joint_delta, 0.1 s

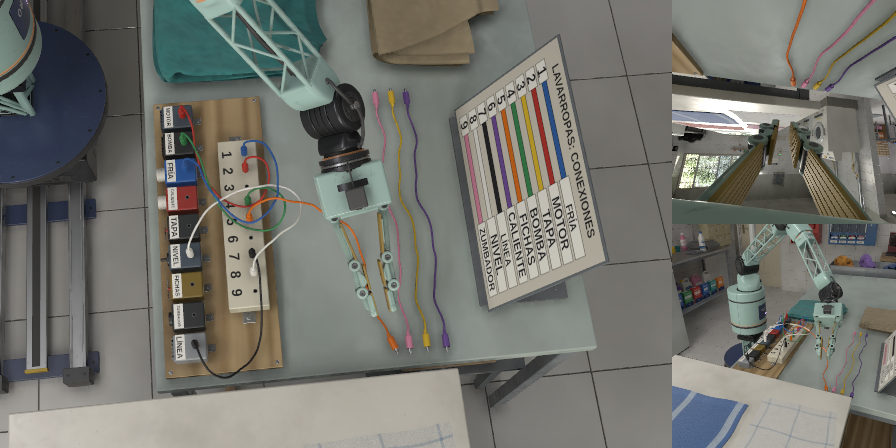R joints 35 55 82 -107 42 -41, 829 -831 135, 16 -90 -41, 99 14 8, 20. Torso joints 13. Base. Camera 645 -1233 1686, 7 33 -94, 99 -11 4

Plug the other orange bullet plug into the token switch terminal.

R519532513331492587528 B500500500
